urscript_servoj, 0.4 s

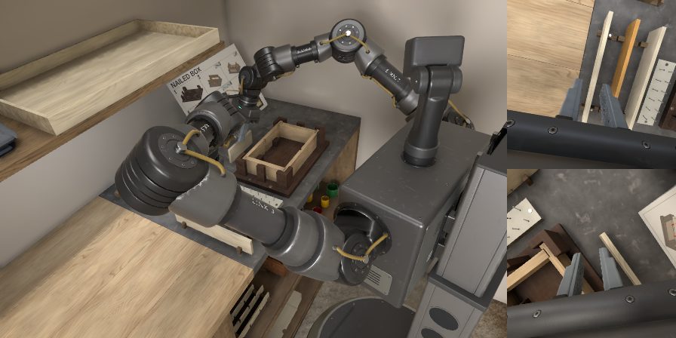R joints 123 4 -129 72 -38 40 -84, 648 -18 916, 13 34 -93, 98 -21 6, 23. L joints 151 39 -126 127 -69 24 3, 451 298 972, 26 6 -96, 21 -98 0, 26. Torso joints 535. Base. Camera -153 655 1589, 58 -53 -62, -72 -69 -9
servoj([2.1464, 0.0632, -2.2495, 1.2521, -0.6545, 0.6984, -1.4650]) # right
rq_move(201) # right
servoj([2.6275, 0.6790, -2.2045, 2.2207, -1.2033, 0.4161, 0.0511]) # left
rq_move(196) # left
set_torso([0.535])
set_base([0.000, 0.000, 0.0000])

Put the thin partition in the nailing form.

servoj([1.9848, -0.0427, -2.4528, 0.7871, -0.4495, 1.1853, -1.8567]) # right
servoj([2.6281, 0.6794, -2.2042, 2.2217, -1.2033, 0.4167, 0.0519]) # left
set_base([0.000, 0.000, -0.0002])
